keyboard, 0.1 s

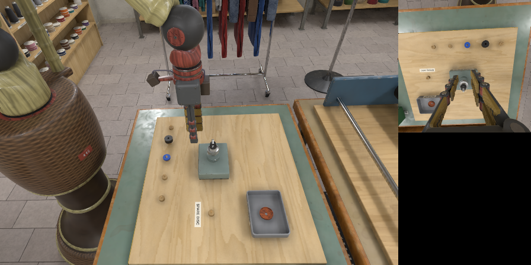R -41 472 478, 0 100 0, 2 0 100, 34. Camera 623, -4 71 71, 100 6 0

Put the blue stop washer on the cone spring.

> a19 f13 w3
